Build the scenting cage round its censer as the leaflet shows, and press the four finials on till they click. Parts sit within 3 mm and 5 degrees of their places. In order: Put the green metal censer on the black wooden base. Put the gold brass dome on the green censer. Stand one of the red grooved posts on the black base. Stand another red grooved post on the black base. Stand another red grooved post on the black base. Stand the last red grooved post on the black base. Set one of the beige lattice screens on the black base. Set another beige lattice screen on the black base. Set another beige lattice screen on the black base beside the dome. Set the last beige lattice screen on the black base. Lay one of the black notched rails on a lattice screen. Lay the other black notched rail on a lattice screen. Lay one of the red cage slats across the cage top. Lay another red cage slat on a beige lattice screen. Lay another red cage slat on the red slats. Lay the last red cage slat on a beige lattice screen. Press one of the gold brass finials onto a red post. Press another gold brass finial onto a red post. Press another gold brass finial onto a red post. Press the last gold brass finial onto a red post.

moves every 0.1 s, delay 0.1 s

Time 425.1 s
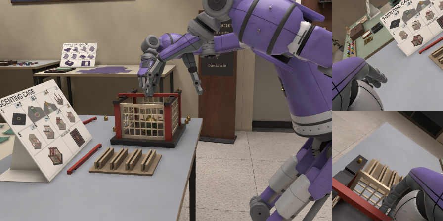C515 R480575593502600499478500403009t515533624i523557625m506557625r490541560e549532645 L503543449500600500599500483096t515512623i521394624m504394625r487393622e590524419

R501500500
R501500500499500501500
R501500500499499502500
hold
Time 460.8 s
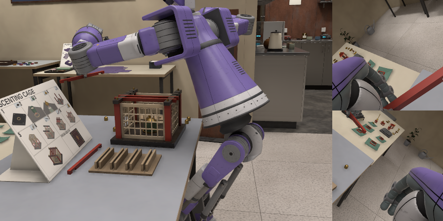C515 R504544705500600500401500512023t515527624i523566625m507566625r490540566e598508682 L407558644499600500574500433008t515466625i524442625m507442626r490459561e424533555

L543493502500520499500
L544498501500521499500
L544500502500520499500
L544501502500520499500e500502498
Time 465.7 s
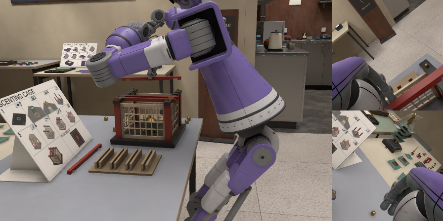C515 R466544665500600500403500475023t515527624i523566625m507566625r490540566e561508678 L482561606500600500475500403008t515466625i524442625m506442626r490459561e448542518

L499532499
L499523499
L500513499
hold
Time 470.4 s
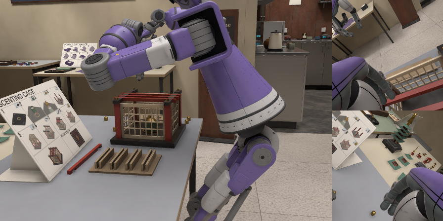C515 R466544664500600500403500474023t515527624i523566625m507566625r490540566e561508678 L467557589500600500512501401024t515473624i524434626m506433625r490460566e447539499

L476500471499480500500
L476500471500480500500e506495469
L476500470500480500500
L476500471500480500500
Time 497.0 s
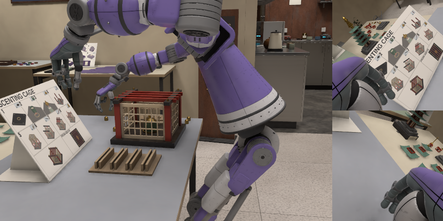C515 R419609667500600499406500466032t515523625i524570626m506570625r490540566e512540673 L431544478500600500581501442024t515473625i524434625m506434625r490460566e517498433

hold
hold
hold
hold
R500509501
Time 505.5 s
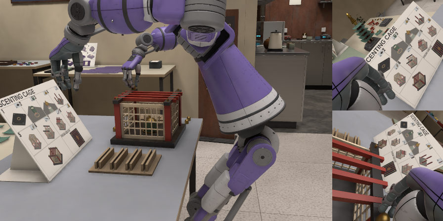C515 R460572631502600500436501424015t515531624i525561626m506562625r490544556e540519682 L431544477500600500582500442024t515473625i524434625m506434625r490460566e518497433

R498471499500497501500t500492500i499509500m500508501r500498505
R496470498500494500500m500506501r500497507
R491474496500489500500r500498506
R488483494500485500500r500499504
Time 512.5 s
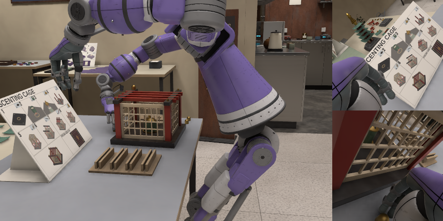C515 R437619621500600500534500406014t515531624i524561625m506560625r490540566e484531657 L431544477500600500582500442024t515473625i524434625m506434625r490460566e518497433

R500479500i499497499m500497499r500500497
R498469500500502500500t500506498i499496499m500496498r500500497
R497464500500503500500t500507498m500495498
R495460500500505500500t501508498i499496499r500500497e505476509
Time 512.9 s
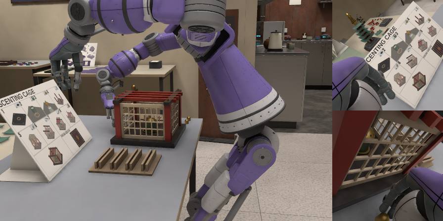C515 R437608621500600500532500405013t515532624i524560625m506560625r490540561e486525661 L431544477500600500582500442024t515473625i524434625m506434625r490460566e518497433

R493457500500507500500r500501497e505474508
R489452500500511499500e508474508
R485447500500514499500e508475507
R482445500500517500500r500501498e508473506
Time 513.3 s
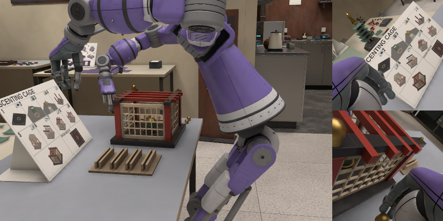C515 R433592621500600500521500402013t515532625i523560625m506559625r490541558e489515664 L431544477500600500582500442024t515473625i524434625m506434625r490460566e518497433

R482447500500519500500e508474505
R481448500499520500500e507474503
R482452500499518500500
R485460500500514500500
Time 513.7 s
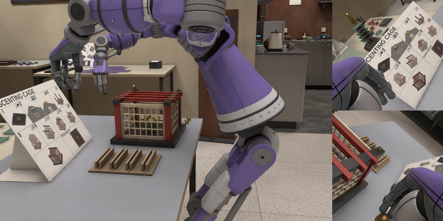C515 R425568621500600500491500400013t515532625i523560625m506559625r490542556e492504665 L431544477500600500582500442024t515473625i524434625m506434625r490460566e518497433

R491473500500510500500
R495486500
hold
hold
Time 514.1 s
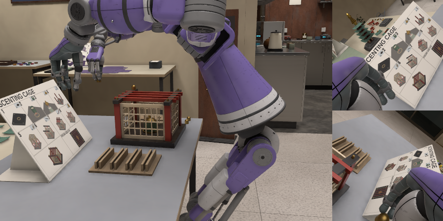C515 R422560621500600500482500402013t515532625i523560625m506559625r490542556e493501665 L431544477500600500582500442024t515473625i524434625m506434625r490460566e518497433

R500500500500500500500
hold
B497503500
B491509500
B484517500
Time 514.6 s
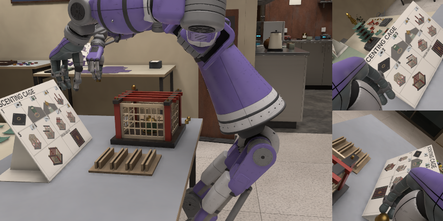C515 R423561620500600499482499402013t515532625i523560625m506559625r490542556e494501664 L432544477500600499582500442024t515473625i524434625m506434625r490460566e519497431

B478524500
B474530500
B470533500
B467536500
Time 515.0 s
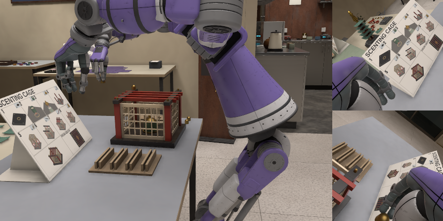C515 R432560605500600499482499402013t515532625i523560625m506559625r490542556e502501651 L442544461500600499582500442024t515473625i524434625m506434625r490460566e527497418

B467536501
B468535501
B470533500
B473529500
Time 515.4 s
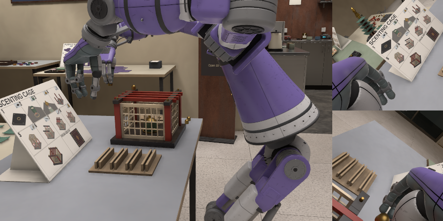C515 R442560590500600500482500402013t515532625i523560625m506559625r490542556e512501634 L451544446500600500582500443024t515473625i524434625m506434625r490460566e538497402

B477525500
Rt500509497i500497499r500501500 B483518500
B489512500
hold
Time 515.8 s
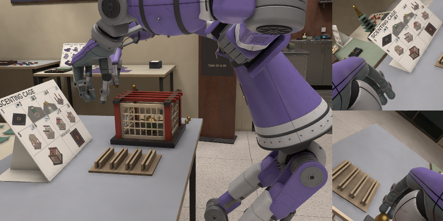C515 R448560580500600500482500402012t515533624i524560625m506559625r490543556e518501624 L457544436500600500582500443024t515473625i524434625m506434625r490460566e544497392

hold
hold
hold
hold
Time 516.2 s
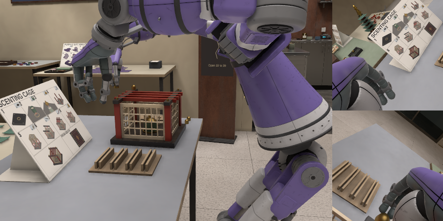C515 R448560581500600499482500402012t515533624i524560625m506559625r490543556e518501624 L457544437500600499582500443024t515473625i524434625m506434625r490460566e544497392

hold
hold
R500501500
R500508500
R500515500499500499500
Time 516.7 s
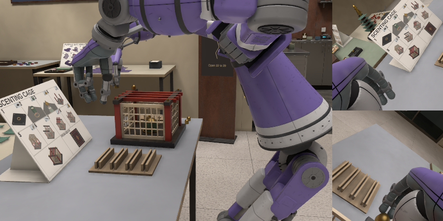C515 R448561580500600499482500402012t515533624i524560625m506559625r490543556e518502624 L457544437500600500582500443024t515473625i524434625m506434625r490460566e544497392

R499519501498500499500
R499517500
R500511500
hold
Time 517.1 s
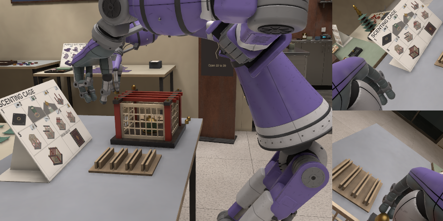C515 R448568580501600498482498402012t515533624i524560625m506559625r490543556e517506624 L457544437500600500582500443024t515473625i524434625m506434625r490460566e544497392

R500500500
Rt501508498i500498500m499494498
hold
R500502500
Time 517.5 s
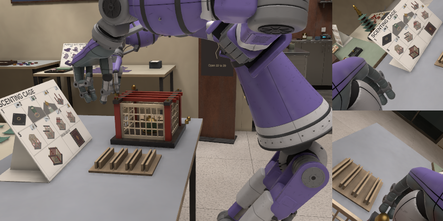C515 R448568580501600498482498402012t515533624i524561625m506559625r490543556e517506624 L457544437500600500582500443024t515473625i524434625m506434625r490460566e544497392

R500504500i499496499
R500505500
R500505500
R500505500
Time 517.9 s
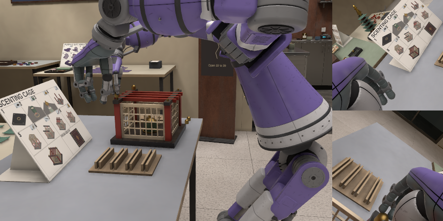C515 R448570580501600498482498402010t516534624i524560626m505558625r490543556e517507624 L457544437500600500582500443024t515473625i524434625m506434625r490460566e544497392

R500506500
R500506500
R500505500
R500504500t500508498
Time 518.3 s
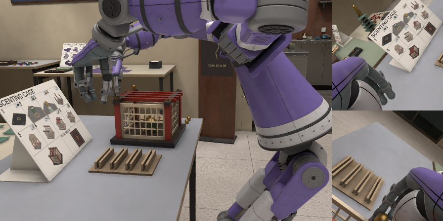C515 R448571580501600498482498402010t516534624i524560626m505558625r490543556e517508624 L457544436500600500582500443024t515473625i524434625m506434625r490460566e544497392

Rt500509497i499496498
Rt500510497i499495498m501495498
Rt500511497m501494498
Rt500514496i499494499m500493497
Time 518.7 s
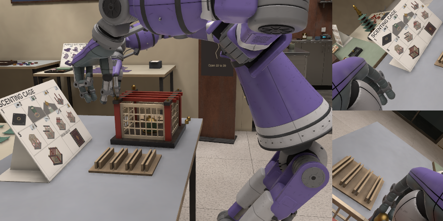C515 R447572580501600498482498402010t516534624i524560625m506558625r490543556e517508624 L457544436500600500582500443024t515473625i524434625m506434625r490460566e544497392

Rt501521492i498491497m499489495
R500505501t502524491i498489496m499488494
R500507501
R500509501m500487494e499501499
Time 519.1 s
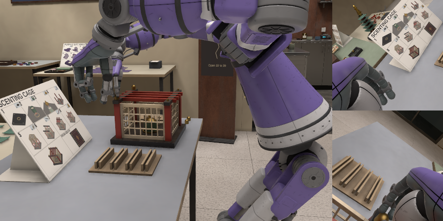C515 R447572580501600497482498402009t515535624i524559625m505558625r490543556e516508624 L457544436500600500582500443024t515473625i524434625m506434625r490460566e544497392

R501511501501500500500e498501499
R501513501e500502500
R501513501m500489495
hold
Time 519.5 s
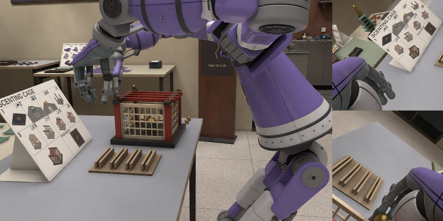C515 R447572580500600497482497402009t516534624i524558625m506557625r490543556e517507624 L458544436500600500582500443024t515473625i524434625m506434625r490460566e544497392

R501509501
R501507501
R501504501
R501502501
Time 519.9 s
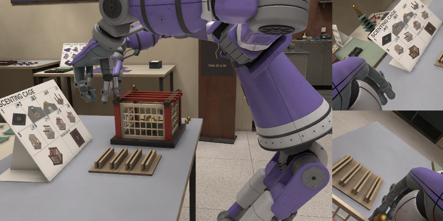C515 R447572580500600498482498402009t516534624i524559625m507558625r490543556e517507624 L457544436500600500582500443024t515473625i524434625m506434625r490460566e544497392

hold
hold
hold
R500499500
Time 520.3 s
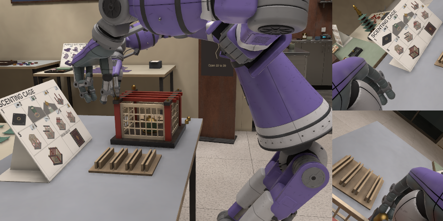C515 R447572580500600498482498402009t515535624i524559625m507558625r490543556e517507624 L457544436500600500582500443024t515473625i524434625m506434625r490460566e544497392

R500497500m499487493
R500497500
Rt502515495i498493498m499490495r500500499
hold
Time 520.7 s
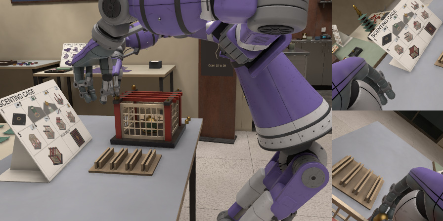C515 R447571580501600498482498402009t515535624i524559625m507559626r490543556e517507624 L457544437500600500582500443024t515473625i524434625m506434625r490460566e544497392

Rt503515495
hold
R500499500
R500498500
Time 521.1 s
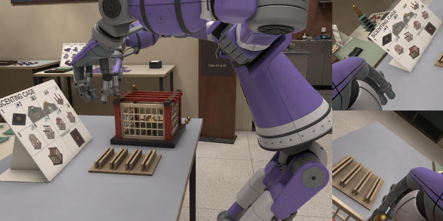C515 R447571580501600498482498402009t516535624i524559625m507559626r490543555e517507624 L457544437500600500582500443024t515473625i524434625m506434625r490460566e544497392

R500498500
hold
hold
R500497500
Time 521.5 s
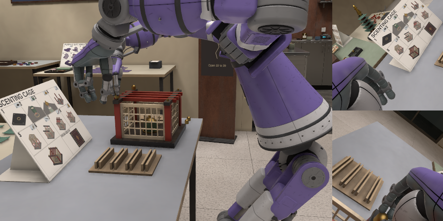C515 R447570580501600498482498402009t516535624i524559625m507559626r490543555e517506624 L457544437500600500582500443024t515473625i524434625m506434625r490460566e544497392

R500494500
R500492500
R501493500
hold
